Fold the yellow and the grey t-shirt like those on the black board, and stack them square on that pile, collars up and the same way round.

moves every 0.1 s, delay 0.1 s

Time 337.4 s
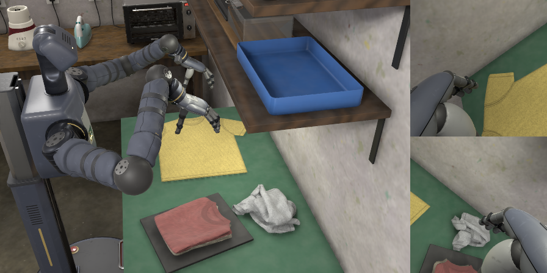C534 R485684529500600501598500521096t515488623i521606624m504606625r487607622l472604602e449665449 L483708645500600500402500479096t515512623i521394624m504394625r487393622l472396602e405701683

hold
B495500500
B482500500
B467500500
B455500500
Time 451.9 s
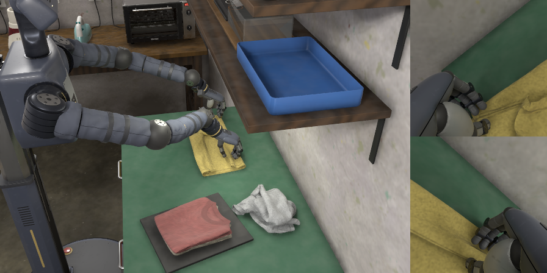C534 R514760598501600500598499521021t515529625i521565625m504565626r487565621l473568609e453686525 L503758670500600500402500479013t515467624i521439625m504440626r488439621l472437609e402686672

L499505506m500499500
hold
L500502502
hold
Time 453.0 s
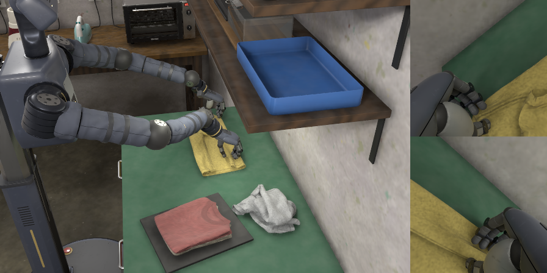C534 R514760598501600500598499521021t515529625i521565625m505565625r487565621l473568609e453687525 L502760672500600500402500479013t515467624i521439625m504439625r488439621l472437609e402687672

L501489501
L501486500m500500501
L500485498i500499500m500501500
L498485497t501500500
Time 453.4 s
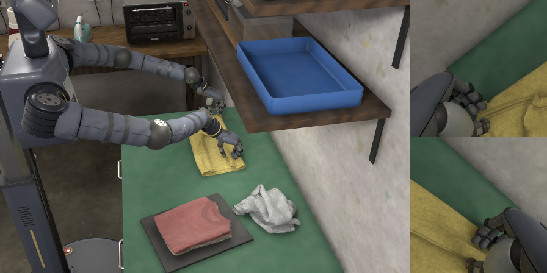C534 R514760598501600500598499521021t515529625i521565625m504565625r487565621l473568609e453687525 L502755673500600500402500479012t514466624i521440625m504438625r488439621l472437609e401685674

Rm499502501 L495486496e494491508
L493487494e493491509
L493489494
Rm500502501 L493491494
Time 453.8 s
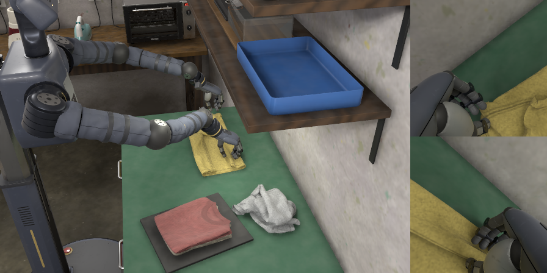C534 R514760598501600500598499521021t515529625i521565625m504565625r487565621l473568609e453686525 L500749671500600500402500479012t515466624i521439625m504439625r488439621l472437609e399682677

L494493496
L496496496
L498498498
Ri501501500
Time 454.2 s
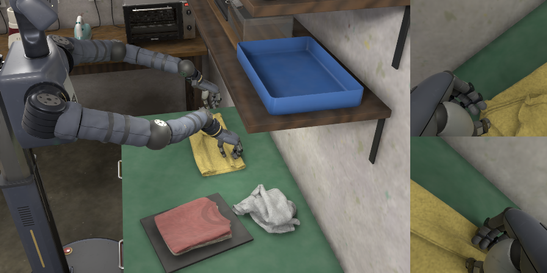C534 R514760598501600500598499521021t515529625i521565625m504565625r487565621l473568609e453687525 L497745669500600500402500479012t515466624i521439625m504439625r488439621l472437609e396680679

hold
hold
R499494498t500492500i500510500m500511501r500509500l500508500 L501495495500503500500t500509500i500492500m500492500r500491500l500491500
R498482497t500485500i500520500m501519500r500515501l500514500 L501488490500506500500t500513500i500488500m500488500r500487500l500487500
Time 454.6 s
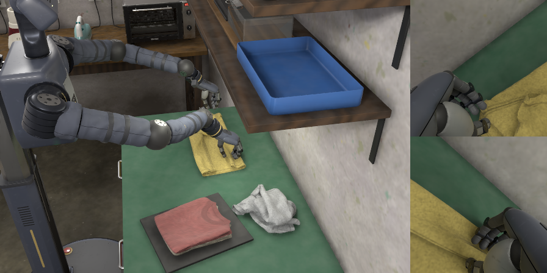C534 R514760598501600500598499521022t515529625i521565625m504565625r487565621l473568609e453687525 L497745668500600500402500479013t515467624i521439625m504439625r488439621l472437609e396680679

R498469494t500486500i500517500m501519499r500514500l500514500 L501481485500510500500r500490500l501490500
R496462490i500507500m500507499 L500478479500513500500r500495500l500495500
R494462486i500499500m499499500e512481474 L500480476500515500500m500498500
R492467483e510482472 L500484476500515500500
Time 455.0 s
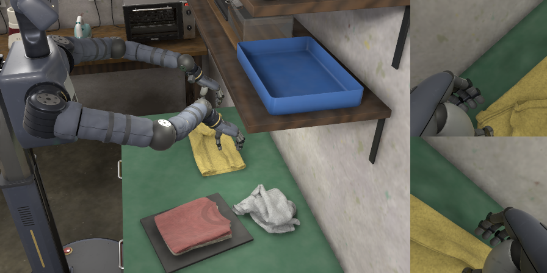C534 R513747595501600500598499521054t515514625i521582625m504584625r487580621l472583610e457682517 L497737661500600500400500496036t515479624i521427625m504427625r488427621l473425609e396678680

R489472477m500498500e508485468 L500488475500514500500
R486474471 L500490475500514500500
R483475466 L499490473499514500500
R480477463 L499491472499514500500
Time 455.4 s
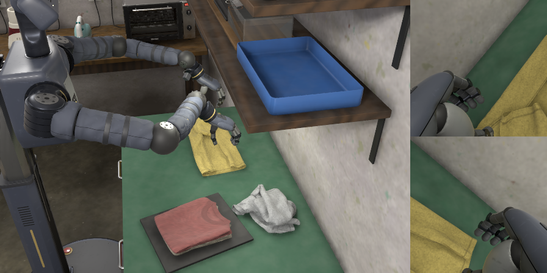C534 R508734584501600500598499521053t515513625i521581625m504581625r487581621l472583610e461675503 L498732650500600500402500518037t515479624i521427625m504427625r488427621l472425609e398676680

R479478461 L499492473500514500500
R479479460 L500493472500515500500
R479481461e493487459 L501493471500515500500
R480483462e491486461 L501494471500515500500
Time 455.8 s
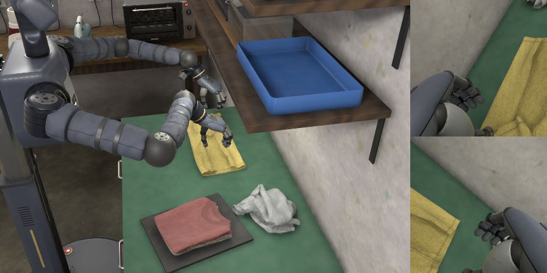C534 R499724567501600500598499521053t515513625i521581625m504581625r487581621l472583610e460671483 L498728637500600500408500539037t515479624i521427625m504427625r488427621l472425609e401676678

R481483464 L502496470500515501500
R481484467 L503496469500515501500e516498488
R482485469 L503496467500515500500e517497487
R483485470 L503496467500516500500
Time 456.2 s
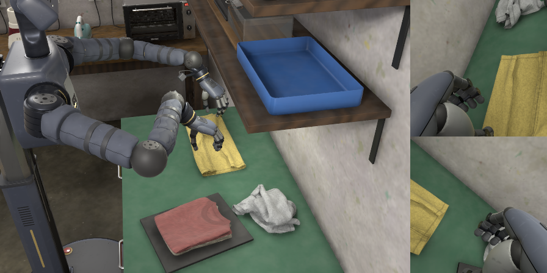C534 R490717551501600500598499521053t515513625i521581625m504581625r487581621l472583610e456666467 L499726624500600500420500559037t515479624i521427625m504427625r488427621l472425609e408676673

R483485471 L504497466499516500500
R483487471 L505496464499516500500
R483488471 L505497463500516500500
R483488471 L505497462500517500500
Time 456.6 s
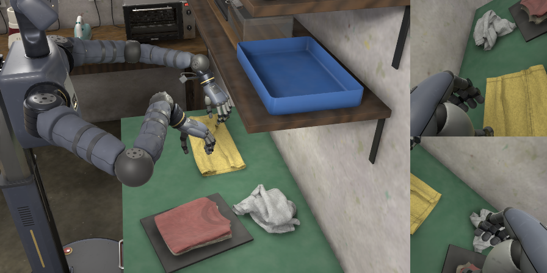C534 R483711538501600500598499521053t515513625i521581625m504581625r487581621l472583610e449662454 L501725608500600500437500577037t515479624i521427625m504427625r488427621l472425609e416676665

R483488472 L505498461500517500500
R484489473 L506498462500517499500
R485491476 L506499465500515499500
R487493480 L505499469500513500500
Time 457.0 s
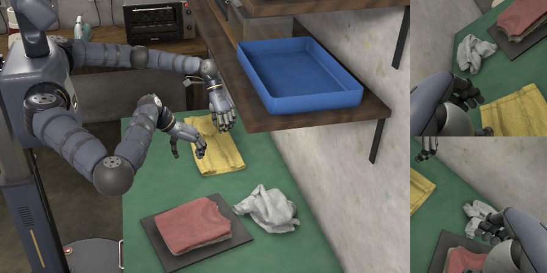C534 R476706526500600500598500521053t515513625i521581625m504581625r487581621l472583610e439659441 L504724592500600500459500591037t515479624i521427625m504427625r488427621l472425609e425677652

R490496485 L504499476500510500500
R493497490 L503499483500507500500
R497499495 L501500492
hold
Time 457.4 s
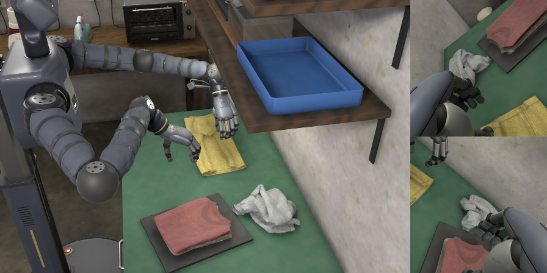C534 R472704520500600500598500521053t515513625i521581625m504581625r487581621l472583610e431657435 L505723582500600500472500596037t515479624i521427625m504427625r488427621l472425609e431676641

R500500501
hold
hold
L500500500
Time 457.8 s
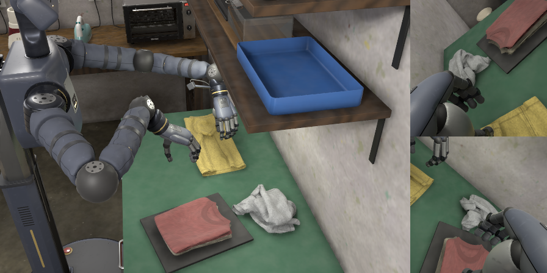C534 R472704520500600500598500521053t515513625i521581625m504581625r487581621l472583610e431657435 L505724582500600500471500596037t515479624i521427625m504427625r488427621l472425609e431676641

hold
L500499500
Le501496501
hold
hold
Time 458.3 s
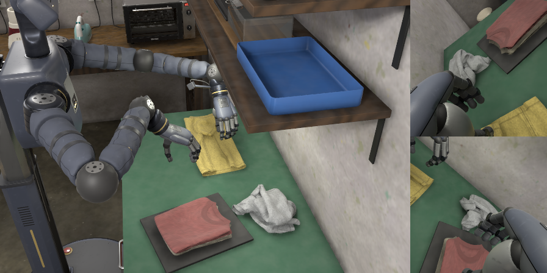C534 R472704520500600500598500521053t515513625i521581625m504581625r487581621l472583610e431657435 L505723582500600500471500596037t515479624i521427625m504427625r488427621l472425609e431675641

hold
R500502500 L500502501
R500507500e500504500 L500507501e500508500
R499515500e500513500 L500515500e500516500
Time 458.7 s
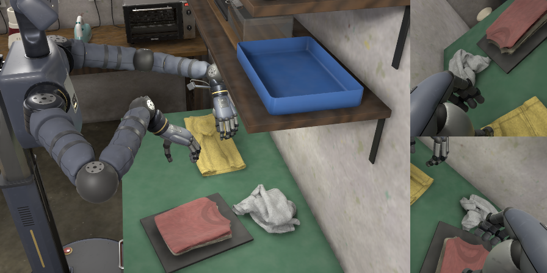C534 R472705520500600500598500521053t515513625i521581625m504581625r487581621l472583610e431657435 L506724582500600500471500596037t515479624i521427625m504427625r488427621l472425609e431675641

R500522500e500520500 L500522499e500521500
R500526500e500523500 L500526499e500524499
R500525500e500523500 L500525500e500524499
R500522500e500522500 L500522500e500522500
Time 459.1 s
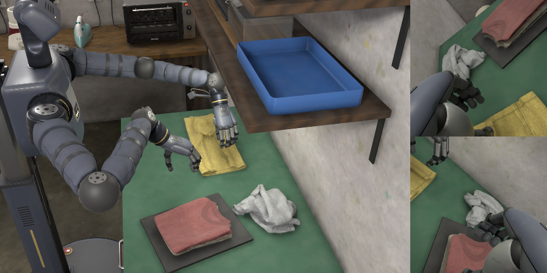C534 R472715520500600500598500521053t515513625i521581625m504581625r487581621l472583610e431665435 L506734582500600500471500596037t515479624i521427625m504427625r488427621l472425609e431684641

R500521500e500522500 L500521500e500522500
R500521500e500522500 L499522500e500522500
R500521500e500521500 L499521500e500521500
R500518500e500519500 L500518500e500519500
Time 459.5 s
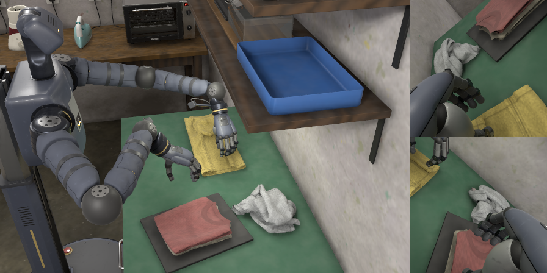C534 R472724520500600500598500521053t515513625i521581625m504581625r487581621l472583610e431675435 L505744582500600500471500596037t515479624i521427625m504427625r488427621l472425609e431694641

R499512500e500517500 L500512500e501515501
hold
R500500500
hold
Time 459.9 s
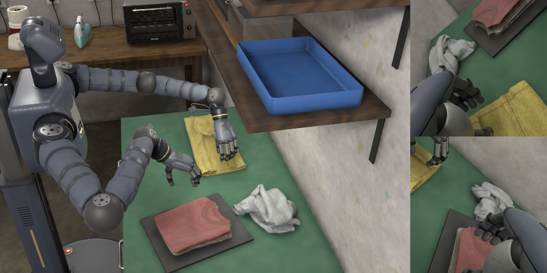C534 R472729520500600500598500521053t515513625i521581625m504581625r487581621l472583610e431682435 L506748582500600500471500596037t515479624i521427625m504427625r488427621l472425609e432700641

hold
hold
L500504500500501500500
L500507499500502500500
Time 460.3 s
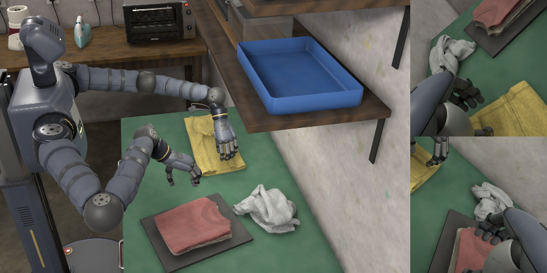C534 R472729520500600500598500521053t515513625i521581625m504581625r487581621l472583610e431681435 L506748582500600500472500596037t515479624i521427625m504427625r488427621l472425609e432700641

L500509499500503500500
L500512498500503500500
L500514499500503500500
L500513499
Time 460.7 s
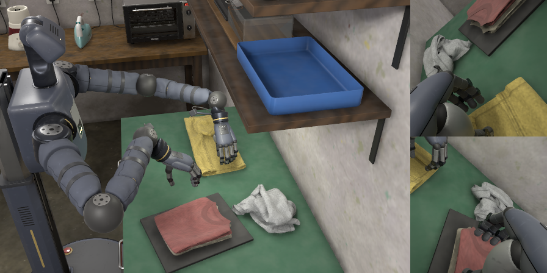C534 R472729520500600500598500521053t515513625i521581625m504581625r487581621l472583610e431681435 L506753581500600500476500597037t515479624i521427625m504427625r488427621l472425609e432702639

L500513499
L499513500500501500500
L499512501
L500510500
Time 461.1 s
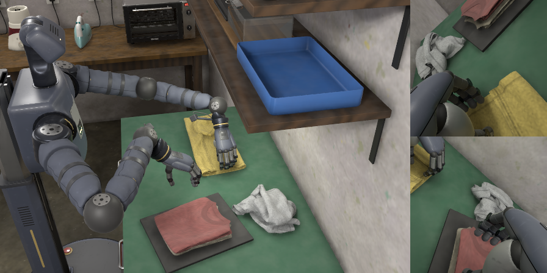C534 R472729520500600500598500521053t515513625i521581625m504581625r487581621l472583610e431682435 L505759581500600500478500597037t515479624i521427625m504427625r488427621l472425609e432704637

L500508500
L500505500
hold
hold
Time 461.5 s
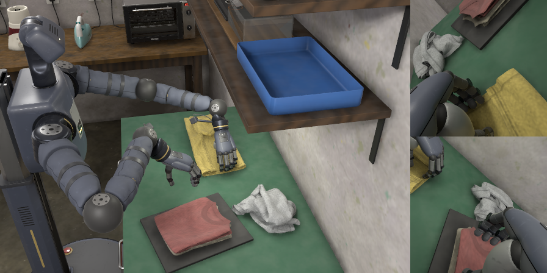C534 R472729520500600500598500521053t515513625i521581625m504581625r487581621l472583610e431681435 L505761581500600500478500597037t515480624i521428625m504427625r488427621l472425609e432706636

Li500499500
hold
Lt500495500i500503500m500503500r500504500l500504500
L500504502i500504500m500504500r500505500
L500504504m500504500r500505500l500504500
L499505505t500495500i500504500m500504500r500505500l500505500
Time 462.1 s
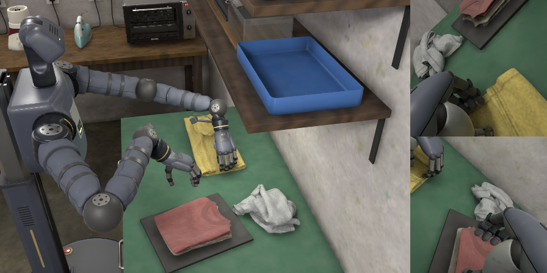C534 R472729520500600500598500521053t515513625i521581625m504581625r487581621l472583610e431682435 L506761581500600500478500597033t516478625i521429625m504430625r488431621l472428609e432706636

L499505505t499495500i500504500m500504500r500505500l500505500
L499505505t499495500i500504500m500504500r500505500l500505500
L499505505t499495500i500505500m500504500r500505500l500506500
L499505506t499495500i500505500m500504500r500505500l500506500
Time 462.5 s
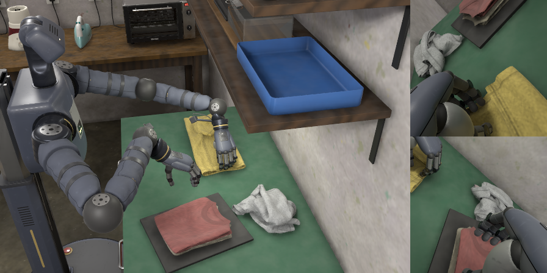C534 R472729520500600500598500521053t515513625i521581625m504581625r487581621l472583610e431682435 L505761582500600500478500597025t516473625i521432625m504434625r488437622l472434609e431706637

L499505506t499495500i500506500m500504500r500505500l501506500
L498505506t499495500i500506500m500505500r500505500l501506500
L498505506t500494499i500507499m500505500r500505500l500506500
L499505505t500494499i500502499m500505500r500505500l500506500
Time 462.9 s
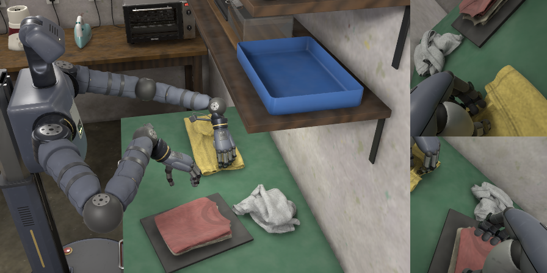C534 R472729519500600500598500521053t515513625i521581625m504581625r487581621l472583610e431682435 L505760584500600499478501597015t515467625i521436626m504439625r488442622l473442610e431706638

L499505504t500495500m500505500r500505500l500506500
Lt500496500m500505500r500505500l500506500
Lt500496500m500505500r500505500
Lt500494500i500499500m500505500r500505500
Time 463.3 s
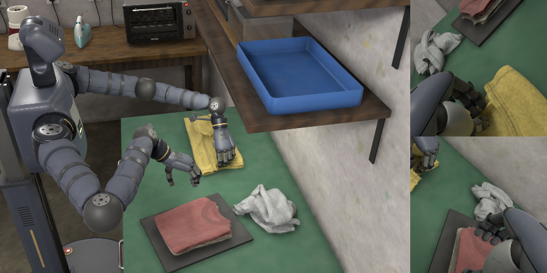C534 R472729520500600500598500521053t515513625i521581625m504581625r487581621l472583610e431682435 L505761585500600500478500597008t515463625i521437625m504444626r488448622l472449610e430706639

Lm500501499
Lt500492499m500500499
Lt500494499m500502499r500495499l500497500
Lt501486495i499505499m500506499l500494500
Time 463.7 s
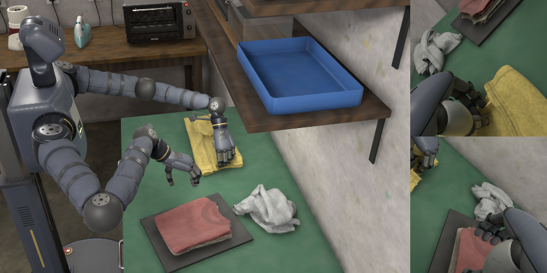C534 R472729520500600500598500521053t515513625i521581625m504581625r487581621l472583610e431682435 L505761585500600500478500597005t515460625i521436625m504444626r487452622l472451610e430706639

L500505501t502477490i499511497m500509497
Lt504471485i499514495m501510495
Lm501510496
hold
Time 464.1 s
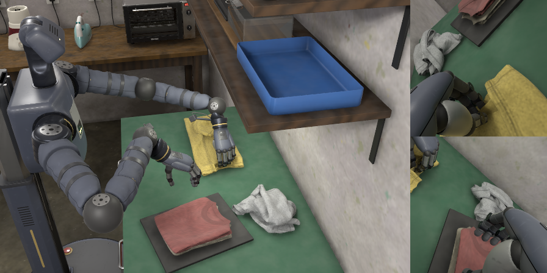C534 R472729520500600500598500521053t515513625i521581625m504581625r487581621l472583610e431682435 L505761585500600500478500597000t515457624i521440624m504444625r487447621l472445610e430706639

hold
L500501502
L500497502
L500492502t504473487
L500487501t503474487
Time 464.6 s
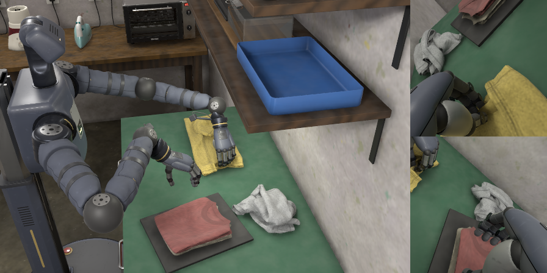C534 R472729520500600500598500521053t515513625i521581625m504581625r487581621l472583610e431682435 L505760585500600500478500598000t515456624i520440624m504444626r487447621l472445610e430706639

L499484501
L499484501
L500485501e500490506
L500486501
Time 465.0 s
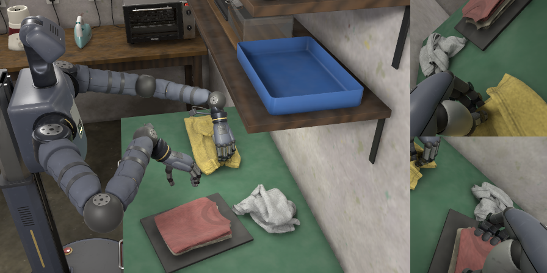C534 R472729520500600500598500521053t515513625i521581625m504581625r487581621l472583610e431682435 L504754586500600500478500597000t516454623i521439624m504445626r487447621l472445610e430704641

L499485502
L499485504
L499486505
L499486505
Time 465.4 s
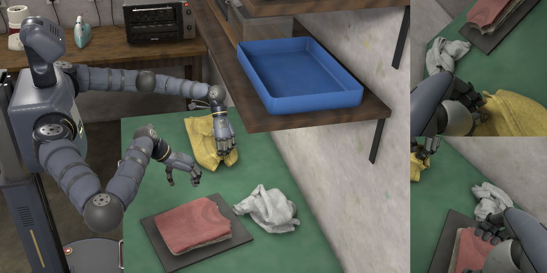C534 R472729520500600500598500521053t515513625i521581625m504581625r487581621l472583610e431682435 L504748587500600500478500597000t516454623i521439624m504445626r487447621l472445610e431700643

L499486506
L499487507
L498489507
L498490507
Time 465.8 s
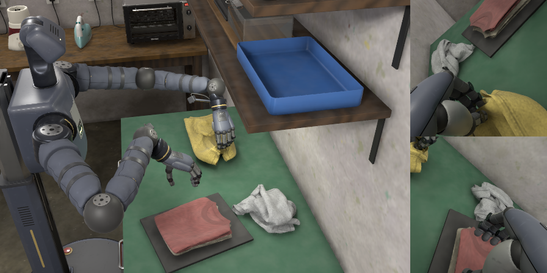C534 R472729520500600500598500521053t515513625i521581625m504581625r487581621l472583610e431682435 L504742589500600500478500597000t516454623i521439624m504445626r487447621l472445610e430697646

L499492505
L499494504
hold
hold
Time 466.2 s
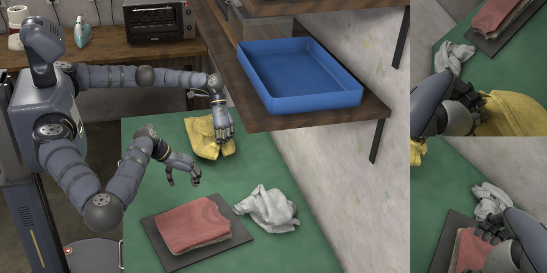C534 R472729520500600500598500521053t515513625i521581625m504581625r487581621l472583610e431682435 L503738592500600500478500597000t516454623i521439624m504445626r487447621l472445610e430696648

hold
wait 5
L499496503
L499491507
L498486512
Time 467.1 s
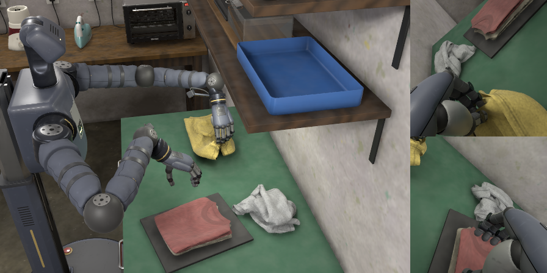C534 R472729520500600500598500521053t515513625i521581625m504581625r487581621l472583610e431682435 L503738592500600500478500597000t516454623i521439624m504445626r487447621l472445610e429696648

L497484516
L497483518
L497484517
L496485518
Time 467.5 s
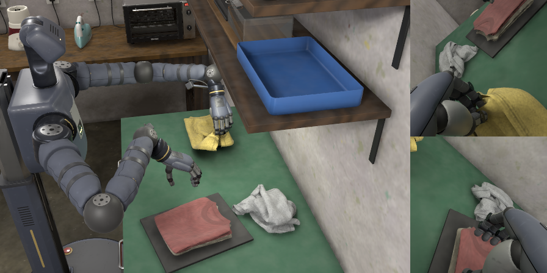C534 R472729520500600500598500521053t515513625i521581625m504581625r487581621l472583610e431682435 L502731599500600500478500597000t516454623i521439624m504445626r487447621l472445610e428693652

L496487518e494491512
L496488519
L497489520
L497490521
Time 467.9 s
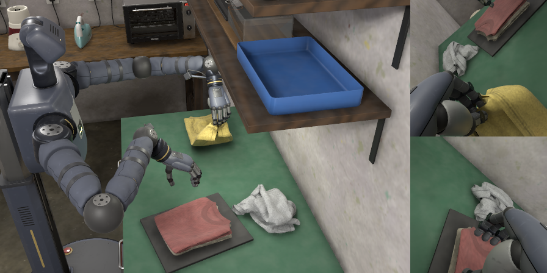C534 R472729520500600500598500521053t515513625i521581625m504581625r487581621l472583610e431682435 L500725607500600500478500597000t516454623i521439624m504445626r487447621l472445610e425690657

L496490521
L496491522500499500500
L495491522
L495492522
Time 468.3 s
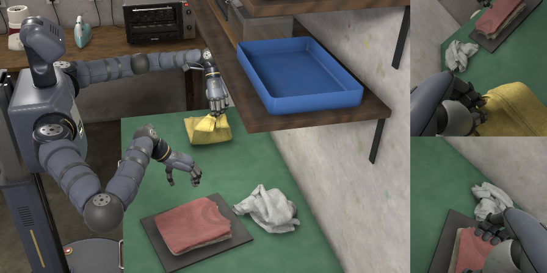C534 R472729520500600500598500521053t515513625i521581625m504581625r487581621l472583610e431682435 L499721616500600500477500597000t516454623i521439624m504445626r487447621l472445610e423688661

L496493522500499500500
L496495523
L496497523
L496499522
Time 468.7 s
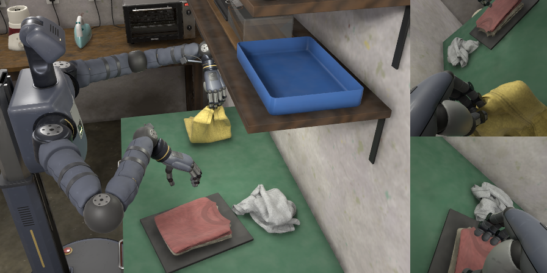C534 R472729520500600500598500521053t515513625i521581625m504581625r487581621l472583610e431682435 L496718626500600500476500597000t516454623i521439624m504445626r487447621l472445610e419687666

L496502521e493496508
L496505522500499500500
L496506522
L495510522
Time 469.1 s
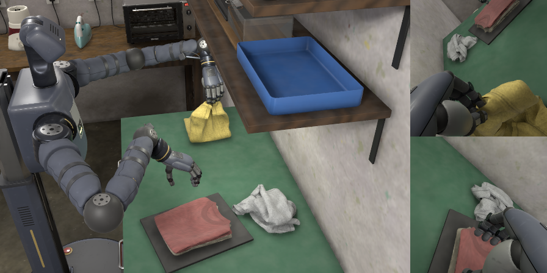C534 R472729520500600500598500521053t515513625i521581625m504581625r487581621l472583610e431681435 L495718635500600500475500597000t516454623i521439624m504445626r487447621l472445610e416686669

L496511522
L496512521500499500500
L496512520
L496513519
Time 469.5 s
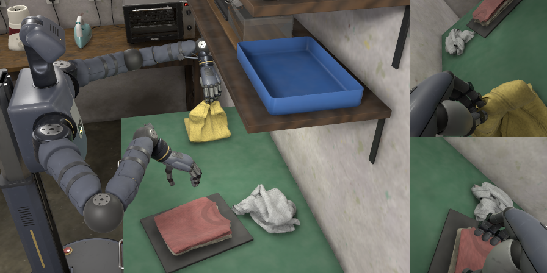C534 R472729520500600500598500521053t515513625i521581625m504581625r487581621l472583610e431681435 L493723645500600499474501597000t516454623i521439624m504445626r487447621l472445610e413688672

L497513518
L497514517501499500500
L497515516
L497517515
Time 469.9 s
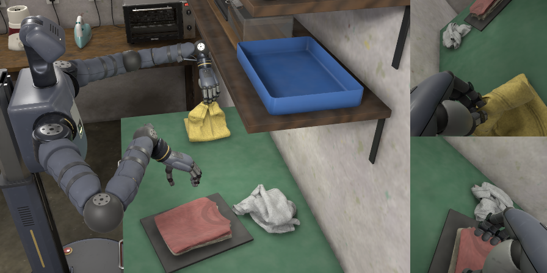C534 R472729520500600500598500521053t515513625i521581625m504581625r487581621l472583610e431681435 L491729653500600500474500596000t516454623i521439624m504445626r487447621l472445610e411691673

L497518514
L498517512500499500500
L498515510
L498512508
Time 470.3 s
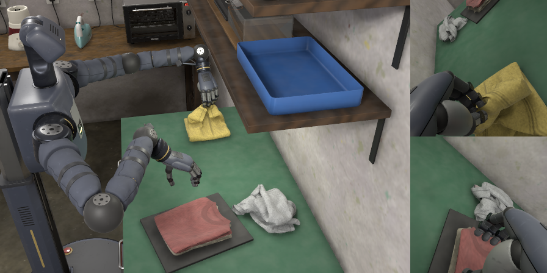C534 R472729520500600500598500521053t515513625i521581625m504581625r487581621l472583610e431681435 L490737659500600500473500596000t516454623i521439624m504445626r487447621l472445610e410693674

L499508505
L500504502
hold
hold
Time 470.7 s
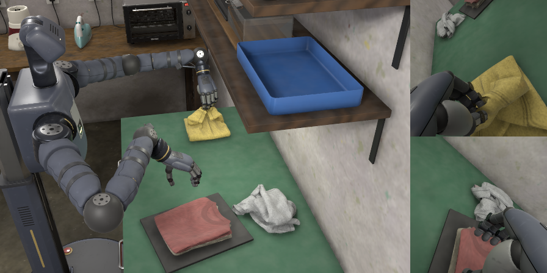C534 R472729520500600500598500521053t515513625i521581625m504581625r487581621l472583610e431681435 L489741662500600500473500596000t516454623i521439624m504445626r487447621l472445610e409695673

L499501501
L499503503
L499506506
L499508506
L499508506
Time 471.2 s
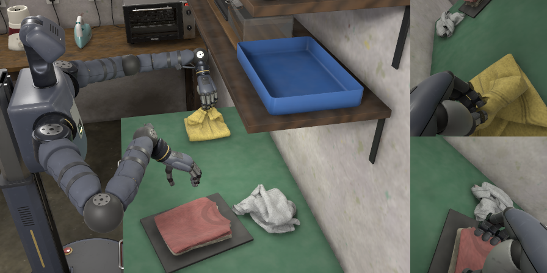C534 R472729520500600500598500521053t515513625i521581625m504581625r487581621l472583610e431681435 L489742663500600500473500596000t516454623i521439624m504445626r487447621l472445610e409695673

L499508506
L498508506
L498509505
L499509505
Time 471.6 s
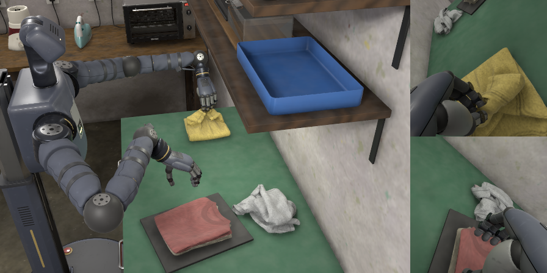C534 R472729520500600500598500521053t515513625i521581625m504581625r487581621l472583610e431681435 L488746666500600500473500596000t516454623i521439624m504445626r487447621l472445610e409696673

L499509504
L499509504
L499510504
L500509503
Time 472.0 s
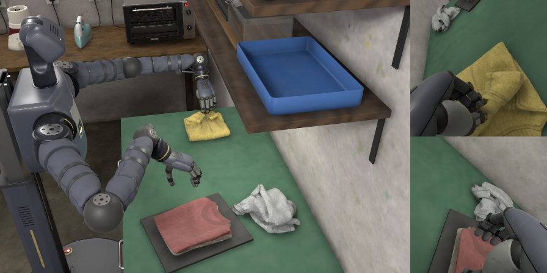C534 R472729520500600500598500521053t515513625i521581625m504581625r487581621l472583610e431681435 L488750668500600500473500596000t516454623i521439624m504445626r487447621l472445610e410698672

L500507503
L500505502
L500504501
hold
